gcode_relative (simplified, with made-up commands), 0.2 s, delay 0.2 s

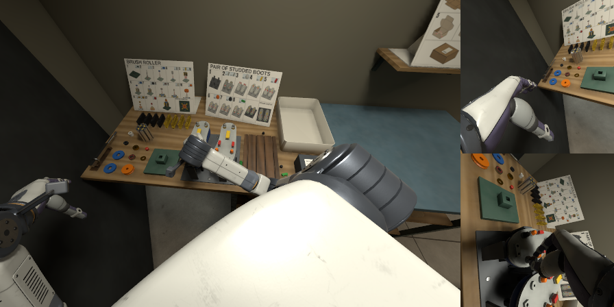R 482 -190 142, 4 -35 -94, 100 -1 5, 1, tips 17 36 124, 16 59 126, 6 45 63, -10 43 55, -22 42 51. L 497 197 253, 18 -9 -98, -98 -8 -18, 96, tips 15 12 123, 21 -106 124, 4 -106 125, -13 -107 122, -28 -104 102. Base. Head -40 54. Camera 106 -46 671, 45 -37 -81, -64 -77 0

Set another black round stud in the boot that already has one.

T1 G91 G1 X-0.2 Y-0.1 Z-3.9 A0.0 B0.0 C0.0 S0.0
